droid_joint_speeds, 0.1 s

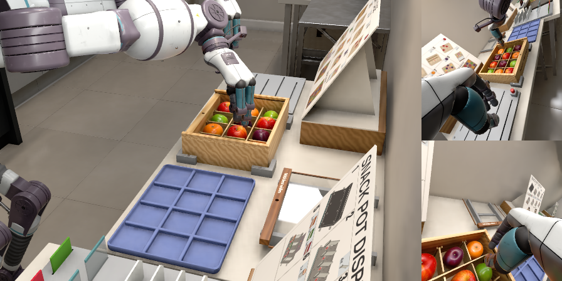R joints 139 8 -104 76 63 -101 113, 896 50 916, 11 -12 -99, 66 -73 16, 3, tips 21 41 153, 24 75 155, 9 55 93. L joints 98 69 -40 96 96 -79 -22, 744 436 961, 0 0 -100, -71 71 0, 16, tips 22 -40 153, 34 -76 155, 9 -76 154. Torso joints 272. Base. Camera 1154 -966 1459, -27 82 -50, 95 31 -1

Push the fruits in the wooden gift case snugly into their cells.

[-0.08, 0.30, 0.34, 0.32, 0.38, -0.05, 0.03, 0.97, 0.000, 0.000, 0.000, 0.000, 0.000, 0.000, 0.000, 0.000, 0.000, 0.00, 0.01, 0.00, 0.01, 0.01, 0.00, 0.00, 0.87, 0.000, 0.000, 0.000, 0.000, 0.000, 0.000, 0.000, 0.000, 0.000, -0.002, 0.000, 0.000, 0.00]
